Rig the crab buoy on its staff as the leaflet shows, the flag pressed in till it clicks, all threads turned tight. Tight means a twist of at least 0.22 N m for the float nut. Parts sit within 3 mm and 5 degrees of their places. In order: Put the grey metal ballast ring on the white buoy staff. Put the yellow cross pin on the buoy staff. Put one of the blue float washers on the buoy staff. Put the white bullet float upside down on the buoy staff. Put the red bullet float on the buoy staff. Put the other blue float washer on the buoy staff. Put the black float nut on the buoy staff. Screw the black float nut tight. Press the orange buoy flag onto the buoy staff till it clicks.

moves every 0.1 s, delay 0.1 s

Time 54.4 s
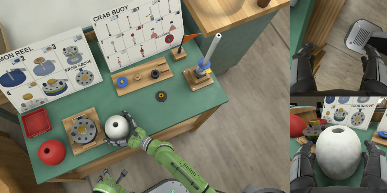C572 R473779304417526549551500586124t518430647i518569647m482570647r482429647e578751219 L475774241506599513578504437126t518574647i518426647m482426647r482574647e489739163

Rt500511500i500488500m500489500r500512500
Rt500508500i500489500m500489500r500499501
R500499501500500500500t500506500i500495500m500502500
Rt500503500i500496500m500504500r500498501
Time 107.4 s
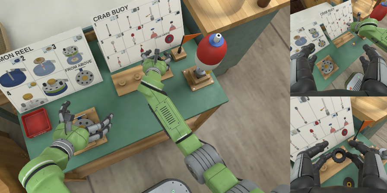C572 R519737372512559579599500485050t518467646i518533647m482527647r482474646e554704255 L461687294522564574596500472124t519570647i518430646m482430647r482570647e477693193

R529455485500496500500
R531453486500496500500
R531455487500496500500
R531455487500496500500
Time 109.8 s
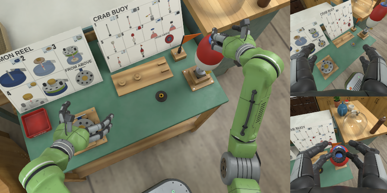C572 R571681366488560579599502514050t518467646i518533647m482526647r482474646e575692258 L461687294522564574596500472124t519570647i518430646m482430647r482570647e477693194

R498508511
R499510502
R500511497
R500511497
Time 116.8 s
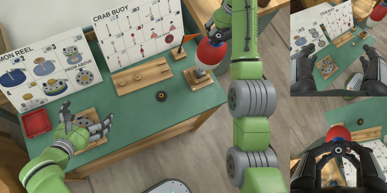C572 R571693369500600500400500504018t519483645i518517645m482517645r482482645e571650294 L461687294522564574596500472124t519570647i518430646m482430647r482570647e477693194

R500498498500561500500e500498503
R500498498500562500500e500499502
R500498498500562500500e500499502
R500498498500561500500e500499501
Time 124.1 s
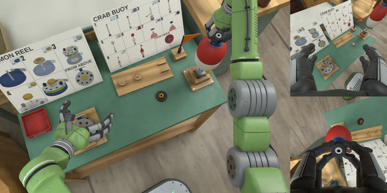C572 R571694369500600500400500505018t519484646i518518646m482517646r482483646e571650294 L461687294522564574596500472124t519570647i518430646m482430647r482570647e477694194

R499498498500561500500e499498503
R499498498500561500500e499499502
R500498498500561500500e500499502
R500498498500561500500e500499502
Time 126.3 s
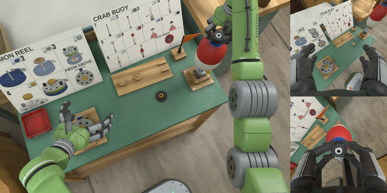C572 R571694369500600500595500469018t519483646i518517646m482517646r482483646e572649293 L461687294522564574596500472124t519570647i518430646m482430647r482570647e477694194

R499497497i502470485m502471485r502530485
Ri502470485m502471485r502530485
Ri502470485m502471485r502530485
R500497498i502470485m502471485r502530485
Ri502470485m502471485r502530485
Rt499511496i501484494m501484494r501516494
R499497498500498500500t500501500i500499500m500499500r500501500
R499497498500497500500t500499500i500501500m500501500r500499500
R500498498500496500500t500499500i500501500m500501500r500499500
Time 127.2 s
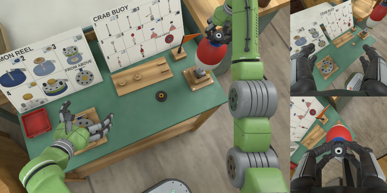C572 R571694369500600500596500471022t519482646i518520646m482519646r482481647e572649293 L461687294522564574596500472124t519570647i518430646m482430647r482570647e477693194

R500498498501489500500t500498499i500501499m500501499r500499499
R500498498501477500500t500498499i500502499m500502499r500499499
R499499498500463500500t499492500i500508500m500508500r500492499
R500500498500450500500t499490501m500510501r500491500e500511506 Le499499501
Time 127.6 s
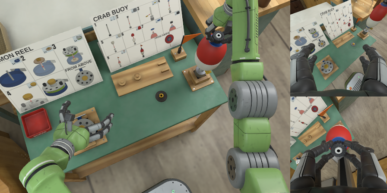C572 R571694369500600501600500493026t519479646i518521646m482521646r482479646e572650293 L461687294522564574596500472124t519570647i518430646m482430647r482570647e477693194

R499500498500442500500
R500499498500440500500t500498500m500503500r500497500e500504503
R500498498500439500500m500499500e499498502
R500499498500439500500r500501500e500498502
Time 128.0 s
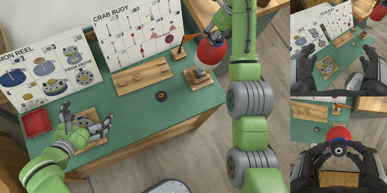C572 R571694369500600500566500575041t518471646i518528646m482529646r482471646e572652294 L461687294522564574596500472124t519570647i518430646m482430647r482570647e477693193

R499500497500439500500m500499500
R499498498500440500500e499500503
R500499498500440500500e499498502
R500499499500439501500e499497502
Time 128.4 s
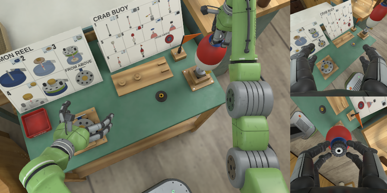C572 R571694369500600500497500600040t519472646i518528646m482528646r482472646e571653295 L461687294522564574596500472124t519570647i518430646m482430647r482570647e477693193

R500499498500439500500e500498501 Le499501501
R500498498500439500500e499499502
R499499498500440500500e499500502
R499499498500439500500e499500502
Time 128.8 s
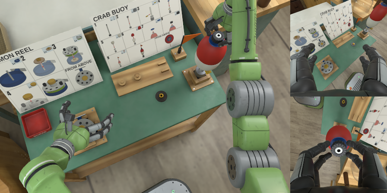C572 R571694369500600499422501562040t519472646i518528646m482528646r482472646e571653295 L461687294522564574596500472124t519570647i518430646m482430647r482570647e477693193

R499499498500439500500e499499501
R500499498500439500500e499499501
R500499498500440500500e500501501
R500499498501440501500e500502501
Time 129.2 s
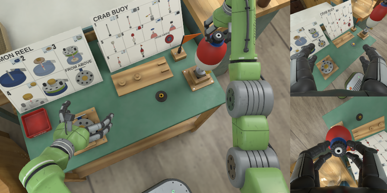C572 R571694369501600499402501481040t519472646i518528646m482528646r482472646e571653295 L461687294522564574596500472124t519570647i518430646m482430647r482570647e477693193

R499499498500439501500e500501501
R499498498500439500500e499500501
R499498498501439500500e499500501
R500499498501439500500e500500500
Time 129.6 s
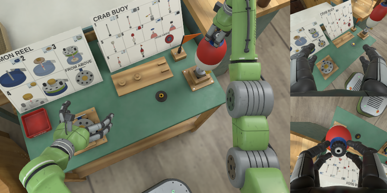C572 R571694369500600500451500413040t519472646i518528646m482528646r482472646e571653294 L461687294522564574596500472124t519570647i518430646m482430647r482570647e477693194

R500499498501440500500e500499500
R500499498500440500500
R500499498500444500500
R500499498500454500500
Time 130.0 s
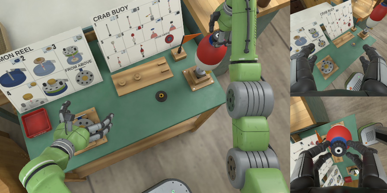C572 R571694369500600500542500409040t519472646i518528646m482528646r482472646e571654295 L461687294522564574596500472124t519570647i518430646m482430647r482570647e477693193

R499499498501469500500
R499498498501485500500
hold
hold
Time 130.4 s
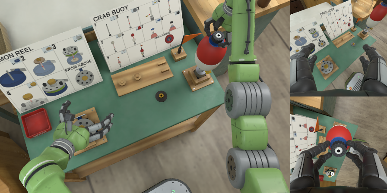C572 R571694369500600501566500425040t519472646i518528646m482528646r482472646e571656295 L461687294522564574596500472124t519570647i518430646m482430647r482570647e477693193

hold
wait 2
R500500498
hold
R500500498
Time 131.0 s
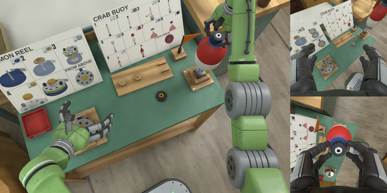C572 R571694369500600501565500424040t519472646i518528646m482528646r482472646e571656295 L461687294522564574596500472124t519570647i518430646m482430647r482570647e477693193

hold
hold
R499499498500501500500t500502500i500498500m500498500r500502500
R499499498500503500500t500508500i500492500m500492500r500508500
R500498498500504500500t500511500i500489500m500488500r500511500
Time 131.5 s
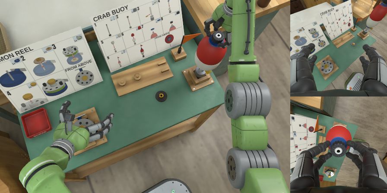C572 R571694369500600501564500423036t519474646i518526646m482526646r482474646e571656295 L461687294522564574596500472124t519570647i518430646m482430647r482570647e477693193

R500498498500506500500t500501500i500498500m500497500r500502500
R500499498500516500500t500508497i500487496m500487496r500513496
R500499498500530500500t500516493i500477490m500477490r500523490
R499499498500545500500t500519492i500474488m500474488r500526488
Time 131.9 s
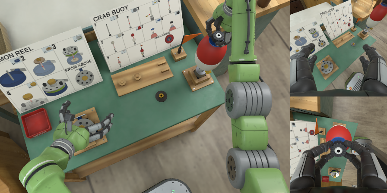C572 R571695369500600500545500410022t519481645i518519645m482518646r482481645e572655295 L461687294522564574596500472124t519570647i518430646m482430647r482570647e477693193

R499498498500554500500t500515494i500478491m500479491r500521491
R499498498500559500500t499516494i500476490m500477490r500523490
R500498498500561500500t499518493i500473488m500474488r500526489e499492501
R500498498500561499500t499519492i500472487m500473487r500527487
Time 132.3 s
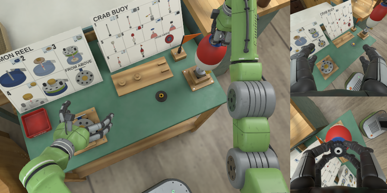C572 R571695369500600500456500410020t519482645i518518645m482517645r482483645e571650293 L461687294522564574596500472124t519570647i518430646m482430647r482570647e477693193

R500498498500561499500e499496501
R500498498500561500500e499498501
R500498498500560500500e500500502
R500498498500560500500e500499502
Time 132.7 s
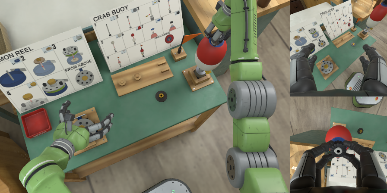C572 R571695369501600500406500465020t519482645i518518645m482517645r482483645e571650293 L461687294522564574596500472124t519570647i518430646m482430647r482570647e477693194

R500498498500561500500e500500502
R500498498500561500500e500498501
R500498498500561500500e500498501
R499498498500561500500e500499501
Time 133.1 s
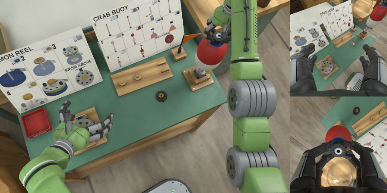C572 R571695369500600500412500548020t519482645i518518645m482517645r482483645e571649293 L461687294522564574596500472124t519570647i518430646m482430647r482570647e477693194

R499498497500561500500e500501502
R499498497500561500500e500500501
R500498498500561500500e500499501
R500498498500561500500e500498501
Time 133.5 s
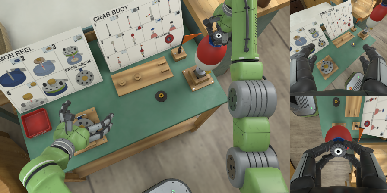C572 R571695369500600500490500600020t519482645i518518645m482517645r482483645e572649293 L461687294522564574596500472124t519570647i518430646m482430647r482570647e477693194

R499498498500561500500e500499501
R499498497500561500500e500501501
R499498497500560500500e500500501
R500498498500560500500e500499501
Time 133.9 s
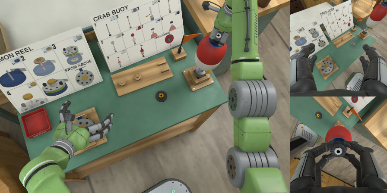C572 R571695369499600500561501579020t519482645i518518645m482517645r482483645e572650293 L461687294522564574596500472124t519570647i518430646m482430647r482570647e477693194

R500498498500561500500e499500501
R499498498500561500500e499501501
R499498498500559500500e499498501
R499498498500551499500e499498501
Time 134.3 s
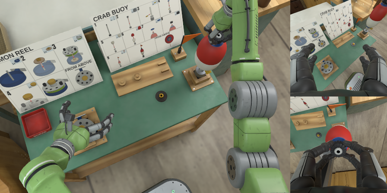C572 R571695369499600500600501506020t519482645i518518645m482517645r482483645e572650293 L461687294522564574596500472124t519570647i518430646m482430647r482570647e477693194

R499498498500541499500e499499501
R499498498500524500500
hold
hold
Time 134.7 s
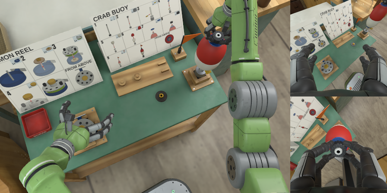C572 R571695369499600500595501468020t519482645i518518645m482517645r482483645e572649293 L461687294522564574596500472124t519570647i518430646m482430647r482570647e477693194

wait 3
R500497497
hold
hold
R499497498
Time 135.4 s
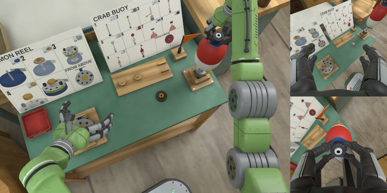C572 R571695369499600500595501468020t519482645i518518645m482517645r482483645e572649293 L461687294522564574596500472124t519570647i518430646m482430647r482570647e477693194

Ri501472486m501474487r501527487
Rt499515494i501478491m501480491r501521491
R500497498500499500500t500505499i500492498m500493498r500507498
R500497498500497500500t500499500i500501500m500501500r500499500
R499497498500496500500t500499500i500501500m500501500r500499500
R499497498500494500500t500498499i500501499m500502499r500499499
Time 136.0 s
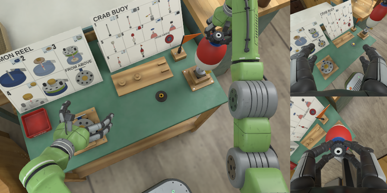C572 R571695369500600500596500472025t520480646i518521646m482519646r482480646e572649293 L461687294522564574596500472124t519570647i518430646m482430647r482570647e477693193

R499498498500484500500t500498499i500501499m500502499r500499499
R500499498500470500500t499494500i500504500m500507500r500495500
R500499498500456500500t499494501i500506501m500509501r500493501e500512504 Le499499501
R500499498500446500500m500509501
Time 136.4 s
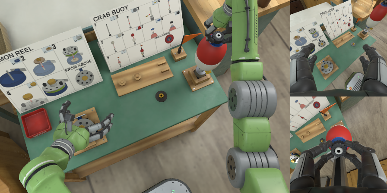C572 R571695369500600500600500510033t519475645i518524646m482524645r482476646e572651294 L461687294522564574596500472124t519570647i518430646m482430647r482570647e477693193

R500499498500441500500m500504501e500506502
R499499498500440501500
R499499498500440501500i500501500e500500502
R500499498501440500500m500499500e500499502
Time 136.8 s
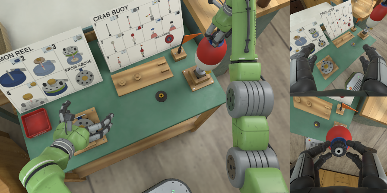C572 R571695369499600499559501581038t519473646i518527646m482529646r482473646e572653295 L461687294522564574596500472124t519570647i518430646m482430647r482570647e477693193

R500499498501440500500e499498501
R500500498500440500500
R499499498500440500500e499499502 Le499501501
R499499498500439500500t500499500e499498502
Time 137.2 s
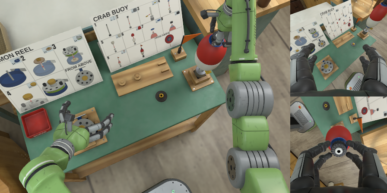C572 R571695369500600499477501597039t519473646i518528646m482528646r482473646e572653295 L461687294522564574596500472124t519570647i518430646m482430647r482570647e477693193

R500498498500439500500e499498502
R500499498500440500500e499500502
R500498498500440500500e499499502
R499499498500440500500e499500502
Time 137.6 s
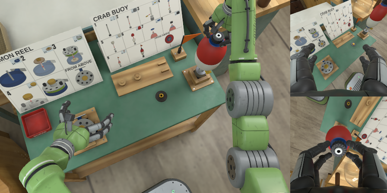C572 R571695369501600499407501537039t519472646i518528646m482528646r482473646e571653295 L461687294522564574596500472124t519570647i518430646m482430647r482570647e477693193

R499499498500440500500e499500501
R499499498500440501500e500500501
R500499498500440500500e500499501
R500499498501439500500e500499501
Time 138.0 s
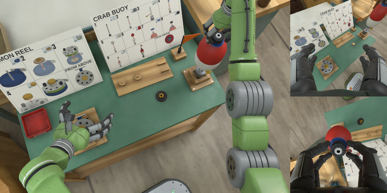C572 R571695369501600500411500454039t519472646i518528646m482528646r482473646e571653295 L461687294522564574596500472124t519570647i518430646m482430647r482570647e477693193

R499499498501440500500
R500499498500440500500e500501500 Le499501501
R500499498500440500500e499499501
R500498498500440500500e500497500 Le499501502
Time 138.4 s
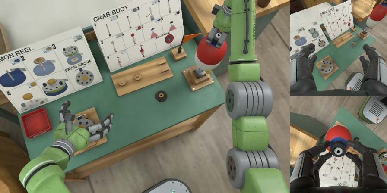C572 R571695369500600500467500406039t519472646i518528646m482528646r482473646e571653294 L461687294522564574596500472124t519570647i518430646m482430647r482570647e477693193

R500499498500440500500e500500501
R500499498500441500500
R500499498501449500500
R499499498501460501500
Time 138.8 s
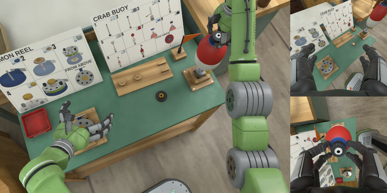C572 R571695369500600501551501414039t519472646i518528646m482528646r482473646e571655295 L461687294522564574596500472124t519570647i518430646m482430647r482570647e477693194

R499499498500477501500
hold
hold
hold
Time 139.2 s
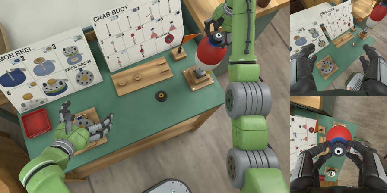C572 R571695369499600500562500422039t519472646i518528646m482528646r482473646e572656295 L461687294522564574596500472124t519570647i518430646m482430647r482570647e477693194

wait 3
R500499498
hold
hold
R499499498500501499500t500504500i500495500m500495500r500505500
R499499498500503499500t500510500i500489500m500489500r500510500
R499499498500504500500t500511500i500489500m500489500r500511500
R500499498501506500500t500502500i500496499m500496499r500504499
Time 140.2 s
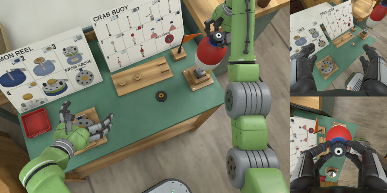C572 R571695369500600500559500420025t519480646i518521647m482521647r482480646e571656295 L461687294522564574596500472124t519570647i518430646m482430647r482570647e477693194

R500499498501516500500t500507497i500486495m500487495r500513495
R500499498500530500500t500516493i500475489m500475489r500524489
R500498498500544500500t500518492i500474488m500474488r500526488
R500498498500554500500t499513495i500480491m500481492r500521491
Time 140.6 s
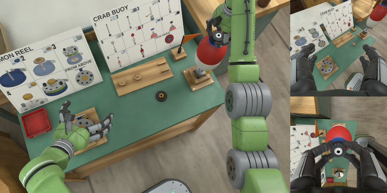C572 R571695369500600500534500406020t519482645i518517645m482517645r482482645e571654294 L461687294522564574596500472124t519570647i518430646m482430647r482570647e477693193

R499498498500559500500t499515494i500477490m500479491r500524490
R499498498500560500500t499517493i500475488m500476489r500527488e499491501
R500498498500560500500t499518492i500473487m500474488r500529486e499498502
R500498498500561500500r500528486e499500503
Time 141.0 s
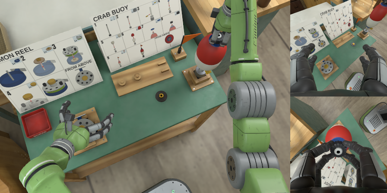C572 R571695369500600500444500417019t519482645i518517645m482517645r482482645e571651293 L461687294522564574596500472124t519570647i518430646m482430647r482570647e477693194

R500498498500561499500e499498503
R500498498500561499500e499497503
R500498498500560500500e500499503
R500498498500560500500e500499503
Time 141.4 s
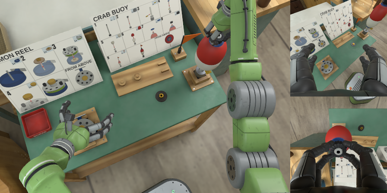C572 R571695369501600500402501478019t519482645i518517645m482517645r482482645e571650293 L461687294522564574596500472124t519570647i518430646m482430647r482570647e477693194

R500498498500560500500e500499503
R500498498500561500500e500499503
R500498497500561500500e500498502
R500498497500560500500e500498502
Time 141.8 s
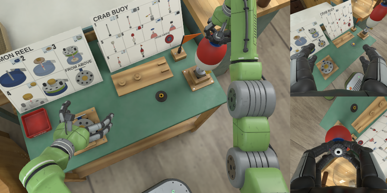C572 R571696369500600500420500560019t519482645i518517645m482517645r482482645e572650294 L461687294522564574596500472124t519570647i518430646m482430647r482570647e477693194

R499498497500560500500e500500502
R499498497500561500500e500499503
R499498498500561500500e500498503
R500498498500560500500e500499503
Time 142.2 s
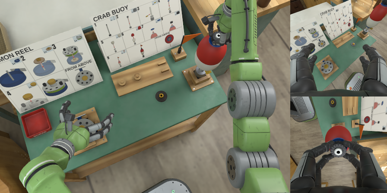C572 R571696369500600500493500600019t519482645i518517645m482517645r482482645e572650294 L461687294522564574596500472124t519570647i518430646m482430647r482570647e477693194

R500498497500560500500e500500502
R499498497500561500500e500500502
R499498498500561500500e499499502
R499498498500560500500e499499502
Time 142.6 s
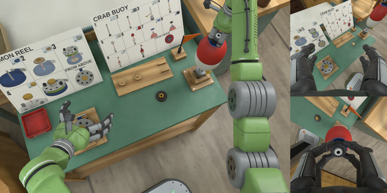C572 R571696369499600500578501563019t519482645i518517645m482517645r482482645e572651293 L461687294522564574596500472124t519570647i518430646m482430647r482570647e477693194

R499498498500560500500e499499502
R499498498500559500500
R499498498500551500500e499494500
R499498497500540500500e499498500
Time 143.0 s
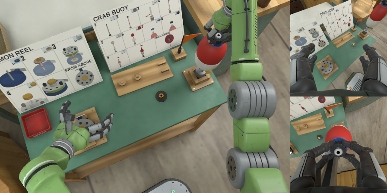C572 R571696369499600500599501487019t519482645i518517645m482517645r482482645e572649293 L461687294522564574596500472124t519570647i518430646m482430647r482570647e477693194

R500497498500523500500
R500497498500509500500t499515494i501476489m501478490r501525489
Rt499511495i501482492m501484493r501519492
Ri501482492r501519492
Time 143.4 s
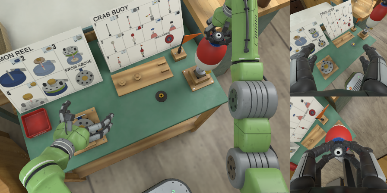C572 R571696369499600500594501467019t519482645i518518645m482517645r482482645e572649293 L461687294522564574596500472124t519570647i518430646m482430647r482570647e477693194

Rt499511496m501484494r501520492
Rr501520492
hold
R499496498
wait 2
R500496497500498500500t500506498i500490497m500491497r500510497
R500496497500497500500t500500499i500499500m500499500r500501500
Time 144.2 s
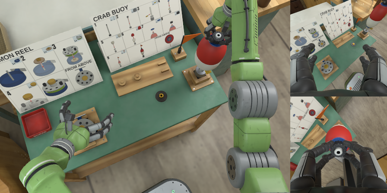C572 R571696369499600500595500468020t519482645i518518645m482517645r482482646e572649293 L461687294522564574596500472124t519570647i518430646m482430647r482570647e477693194

R499497497501497500500t500499500i500501500m500501500r500499500
R499497498501495500500t500499500i500501500m500502500r500499500
R499497498500484500500t500498500i500502499m500502499r500499499e499506504 Le499499502
R500498498500471500500t500497500m500502500r500498500
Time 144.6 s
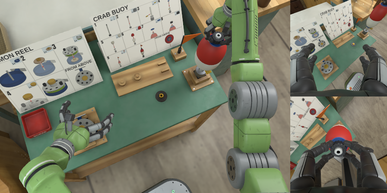C572 R571695369499600500598501479025t520479646i518521646m482520646r482479646e572650293 L461687294522564574596500472124t519570647i518430646m482430647r482570647e477693194

R500500498500457500500t499493500i500506500m500507500r500493500
R500500498500447500500t499493501i500507501m500507501
R499500498500443500500t499496501
R499499498500442500500i500503500e499502502
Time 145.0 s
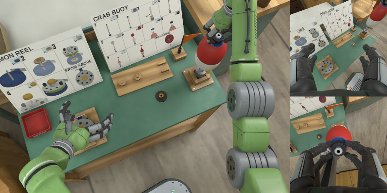C572 R571695369500600500593500537038t519473646i518526646m482526646r482473646e572654294 L461687294522564574596500472124t519570647i518430646m482430647r482570647e477693194

R500499498500442500500e499498502
R500498498500441500500m500501500e500497501
R500499498500441500500
R499499498500442500500e499501502
